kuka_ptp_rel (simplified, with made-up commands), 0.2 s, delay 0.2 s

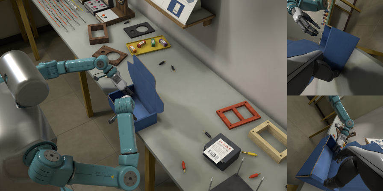R joints 68 24 -43 112 53 -82 -18, 563 -54 897, 38 -5 -93, 29 95 7, 67, tips 15 6 124, 21 88 125, 4 88 125. L joints 70 37 -52 82 85 -55 -72, 657 147 803, 50 -8 -86, 1 100 -9, 4, tips 15 -48 122, 21 -66 125, 4 -68 125. Torso joints 173. Base. Camera 96 -887 1969, 38 59 -71, 84 -54 -1

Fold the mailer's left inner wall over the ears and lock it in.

R: PTP_REL {A1 -0.96, A2 1.23, A3 1.58, A4 0.97, A5 -3.37, A6 -1.69, A7 6.45}
R: GRIP(67.3)
L: PTP_REL {A1 2.94, A2 -4.78, A3 0.76, A4 -10.37, A5 1.52, A6 -1.14, A7 -5.90}
L: GRIP(0.2)
